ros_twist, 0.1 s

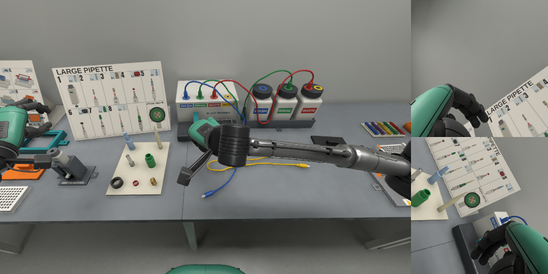R 437 7 175, 33 -11 -94, 76 62 20, 23, tips 15 28 124, 24 65 125, 6 66 125, -10 40 66, -21 40 59. L 474 453 254, 81 17 -57, -56 -11 -82, 23, tips 15 -28 124, 24 -65 125, 7 -66 125, -10 -41 66, -22 -40 59. Base. Head 0 43. Camera 109 0 566, 68 0 -73, 0 -100 0

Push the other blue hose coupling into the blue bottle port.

right_twist: {linear: {x: -0.150, y: -0.058, z: -0.061}, angular: {x: 0.42, y: 0.67, z: -0.34}}
right_gripper: {position: 0.023}
right_thumb: {thumb_x: 0.000, thumb_y: 0.000, thumb_z: 0.000}
right_index: {index_x: 0.000, index_y: 0.000, index_z: 0.000}
right_middle: {middle_x: 0.000, middle_y: 0.000, middle_z: 0.000}
right_ring: {ring_x: 0.000, ring_y: 0.000, ring_z: 0.000}
right_little: {little_x: 0.000, little_y: 0.000, little_z: 0.000}
left_twist: {linear: {x: 0.000, y: 0.000, z: 0.000}, angular: {x: 0.00, y: 0.00, z: 0.00}}
left_gripper: {position: 0.023}
left_thumb: {thumb_x: 0.000, thumb_y: 0.000, thumb_z: 0.000}
left_index: {index_x: 0.000, index_y: 0.000, index_z: 0.000}
left_middle: {middle_x: 0.000, middle_y: 0.000, middle_z: 0.000}
left_ring: {ring_x: 0.000, ring_y: 0.000, ring_z: 0.000}
left_little: {little_x: 0.000, little_y: 0.000, little_z: 0.000}
cmd_vel: {linear: {x: 0.000, y: 0.000}, angular: {z: 0.00}}
head: {pan: 0.00, tilt: 0.00}
